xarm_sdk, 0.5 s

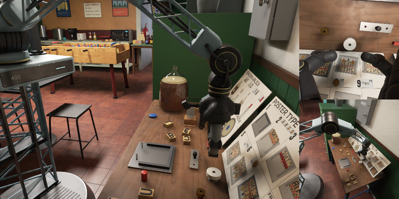R 889 105 134, -2 0 -100, -27 96 0, 51, tips 0 -38 160, 30 117 163, 0 36 163, -30 117 163. Camera 983 -486 505, -44 83 -35, 88 47 0
arm.set_servo_cartesian([889.4, 105.2, 134.0, 179.8, -0.8, -164.3])
arm.set_gripper_position(283)
arm.move_thumb(0.0, -38.3, 160.5)
arm.move_index(30.3, 117.2, 163.5)
arm.move_middle(0.0, 35.7, 162.5)
arm.move_ring(-30.3, 117.2, 163.5)

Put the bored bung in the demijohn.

arm.set_servo_cartesian([903.6, 116.9, 76.5, 179.8, -0.2, -162.6])
arm.set_gripper_position(285)
arm.move_thumb(0.0, -37.9, 160.5)
arm.move_index(30.3, 123.2, 158.7)
arm.move_middle(0.0, 35.6, 162.7)
arm.move_ring(-30.3, 123.2, 158.7)
